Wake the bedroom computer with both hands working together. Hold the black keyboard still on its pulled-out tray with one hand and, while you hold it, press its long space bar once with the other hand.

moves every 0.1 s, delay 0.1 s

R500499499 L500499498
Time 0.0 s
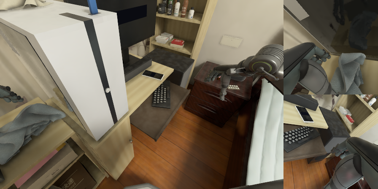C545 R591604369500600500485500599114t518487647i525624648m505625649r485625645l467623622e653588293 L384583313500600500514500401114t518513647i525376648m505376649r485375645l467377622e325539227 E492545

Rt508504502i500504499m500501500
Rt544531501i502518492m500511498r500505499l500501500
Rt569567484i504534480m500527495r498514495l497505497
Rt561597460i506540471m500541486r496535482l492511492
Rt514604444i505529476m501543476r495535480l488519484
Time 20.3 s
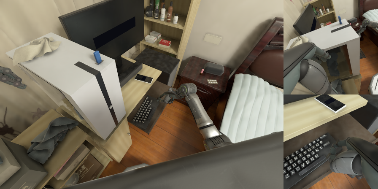C553 R536691371460583460485537592000t539593612i534631644m506548576r488544570l474545565e587649288 L397570299520597487461496408114t518513647i525376648m505375649r485375645l467377622e330521211 E487553

Lt557455496i503476488m500480497r499491497l499498499
Lt570419475i505462475m500463489r497474489l495493495
Lt545396452i505464472m500453477r496468484l490484488
Lt496403445i504475478m501468481r496469481l489482484
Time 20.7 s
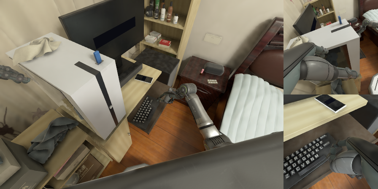C553 R536691371460583460485537592000t539593612i534631644m506548576r488544570l474545565e587649288 L397570299520597487461496408080t592438626i529343630m505339639r482351635l462371619e330521211 E487553

Lt475439463i502489489m501484487r497478483l490483483
Lt477474486i501495494m500491492
Lt488493498i501496495m500494494r499493493
L501500496i501496495
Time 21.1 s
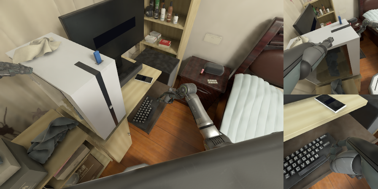C553 R536691371460583460485537592000t539593612i534631644m506548576r488544570l474545565e587649288 L397570299520597487461496408034t569378590i531334621m505317622r480329618l453357606e330521211 E487553

L503507492499504499500t497498499r499499498
L505515485497508497500m500501500r499498497e504490495
L508524479496513494500i500496495m500501500r500499498e504490495
L508529475496515492500m500496494r500500499e504493495
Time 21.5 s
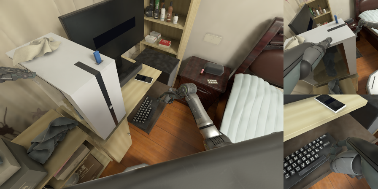C553 R536691371460583460485537592000t539593612i534631644m506548576r488544570l474545565e587649288 L399574296522596483453495412030t566376589i531333621m505324629r479326615l453357606e332517209 E487553

L510530474497515491500r500501501e503492497
L509528474498513491500t502501500e504492499
L509526475499512492500t501501500e502498499
L510526474499511491500t501500500e501501499
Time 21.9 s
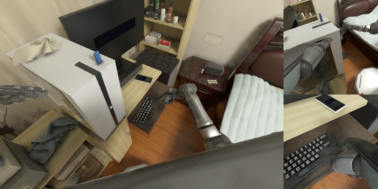C553 R536691371460583460485537592000t539593612i534631644m506548576r488544570l474545565e587649288 L402585287529593475438498421032t567377589i531333620m505321626r479327615l453357606e333516208 E487553

L510526473500511491500t499499500e498509497
L510525472501511490500m500501500e499502498
L510524471502510491500m500496495e499503498
L511523470503509491500e500503497
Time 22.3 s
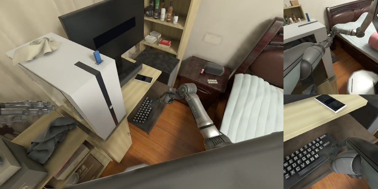C553 R536691371460583460485537592000t539593612i534631644m506548576r488544570l474545565e587649288 L406594278536589472429507430030t566376589i531333620m505324629r479327616l453357606e333517207 E487553

L511522469503508491500t501500500e500500499
L512521468504508491500t500501500e499505496
L511519469504507491500t501500500m500501500e500502497
L511517471505505492500t499500500e500500499
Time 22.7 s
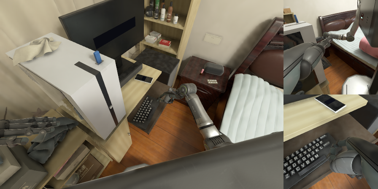C553 R536691371460583460485537592000t539593612i534631644m506548576r488544570l474545565e587649288 L410602268543586472424518438033t569378588i531333620m505321626r479327616l453357606e332519206 E487553

L510516472505504493500t499499500m500501500e499505494
L510515472505503493500t499499500m500493492e498515487
L511515470506502493500e498515487
L511515469506501492500e499516482
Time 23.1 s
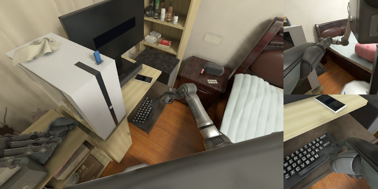C553 R536691371460583460485537592000t539593612i534631644m506548576r488544570l474545565e587649288 L414608259550583476424530442032t567377588i531333620m505321626r479327616l453357606e332523202 E487553

L511516468507500492500
L512517467508499492500t499500500m500501500
L513518464509497493500m500501500
L515519461509495493500
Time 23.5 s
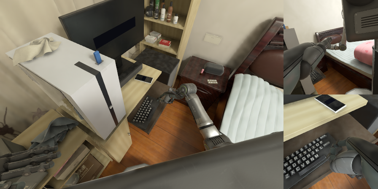C553 R536691371460583460485537592000t539593612i534631644m506548576r488544570l474545565e587649288 L418614249558580483428541445031t566376588i531333620m505322627r479327616l453357606e332529194 E487553

L515520461510493494500m500495493
L516520463511491495500
L516520465511490496500
L515521472511489498500
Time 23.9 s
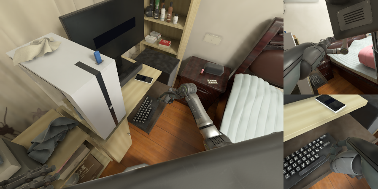C553 R536691371460583460485537592000t539593612i534631644m506548576r488544570l474545565e587649288 L424622236565576502438555444031t566376588i531333620m505322627r479327616l453357606e342546166 E487553

L515522480510490499500
L514523486509490500500
L513526495508491501500
L512528503507492501500m500501500
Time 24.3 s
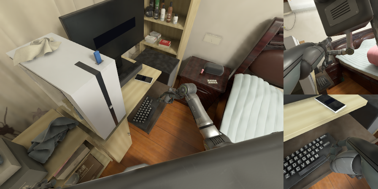C553 R535691372460583460485537592000t539593612i534631644m506548576r488544570l474545565e587649289 L429630231564574520446562444032t566376588i531333620m505321626r479327616l453357606e361562143 E487553

L512530509506492501500m500496495
L512533516506493500500
L512537522505493500500
L512540527505494500500
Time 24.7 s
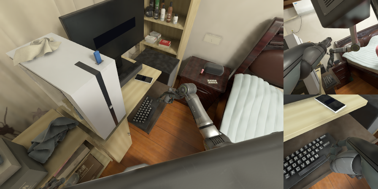C553 R535691372460583460485537592000t539593612i534631644m506548576r488544570l474545565e587649289 L433642237562572532451567444032t566376588i531333620m505321626r479327616l453357606e383586134 E487553

L513543532505494499500m500501500
L515546535505494499500
L517549537505495499500m500496495
L519551538506496499500
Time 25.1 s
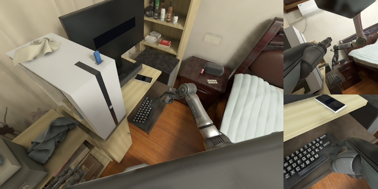C553 R535691372460583460485537592000t539593612i534631644m506548576r488544570l474545565e587649289 L437658249560569541456571445030t566376588i531333620m505324630r479327616l453357606e405613139 E487553

L521551537507498499500
L524551536507499500500
L526551533507500501500
L529552531507501502500m500501500
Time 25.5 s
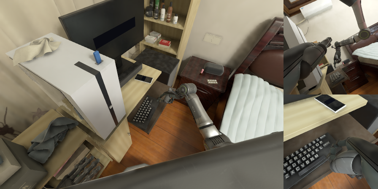C553 R535691371460583460485537592000t539593612i534631644m506548576r488544570l474545565e587649288 L445676262560564548457576451032t566376588i531333620m505321626r479327616l453357606e424633154 E487553

L531552529507502502500
L532552528507503503500m500496495
L533551527507504503500
L534550528507504503500
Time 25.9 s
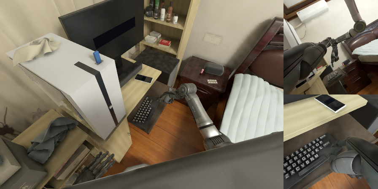C553 R535691371460583460485537592000t539593612i534631644m506548576r488544570l474545565e586649288 L456694273559561552454579460031t566376588i531333620m505322627r479327616l453357606e436644170 E487553

R497499495 L535548530507504503500
R495500490 L535546533506503502500m500496495
R491501483501499500500 L534542538506502501500m500501500
R489501480502499501500 L533539542506500500500m500496495
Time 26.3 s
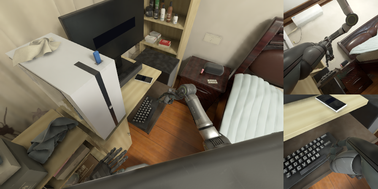C553 R534691369460583460485537592000t539593612i534631644m506548576r488544570l474545565e586649287 L467709283560558555451581468032t566376588i531333620m505321626r479327616l453357606e441650183 E487553

R487501478502499501500 L532534547505499499500
R486502477502499501500 L530531550504498499500
R486502477 L529526554503497498500m500496495
R486502476501499501500 L528524555501496499500m500501500
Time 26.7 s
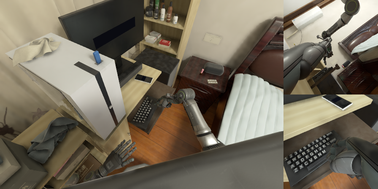C553 R530692362460583462484534592000t539593612i534631644m506548576r488544570l474545565e583652279 L478721300560553560453584473032t566376588i531333620m505320625r479327616l453357605e443655205 E487553

R487501478502499501500 L528521555500495500500
R488502478 L527519552499495501500m500501500
R490501482501499500500 L524515545498495501500m500494492
R491501485501499500500 L519511536498496502500
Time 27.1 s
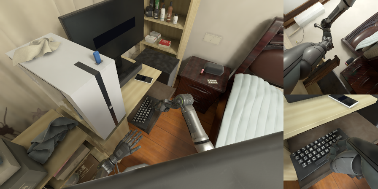C553 R525693354460584463483532593000t539593612i534631644m506548576r488544570l474545565e577655269 L489729321557552564457585470030t566376588i531333620m505325630r479327616l453357605e443656236 E487553

R494500490 L513506522498498502500
L506503510
hold
hold
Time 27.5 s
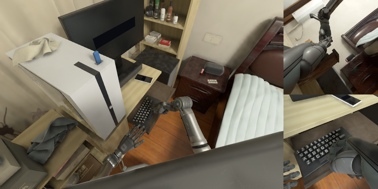C553 R524693351460584464482532593000t539593612i534631644m506548576r488544570l474545565e575656266 L492731327555554564456584468032t566376588i531333620m505321626r479327616l453357605e444655243 E487553

Lm500501500
Lm500496495
hold
hold
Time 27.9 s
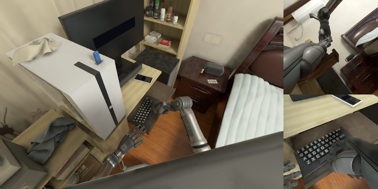C553 R524693351460584463482532593000t539593612i534631644m506548576r488544570l474545565e575656266 L492731327555554564456584468031t566376588i531333620m505322627r479327616l453357605e444655243 E487553

R499499499 L499498500
Lm500501500
hold
R499499499 Lm500496495
